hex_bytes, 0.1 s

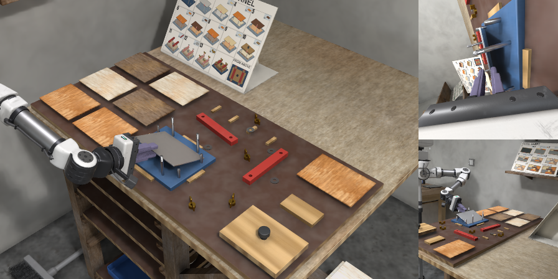R -153 882 1035, 66 34 67, -24 94 -24, 14. Base. Camera 1837, 0 63 77, 100 0 0

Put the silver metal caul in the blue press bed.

80983480C788800801E08800800800
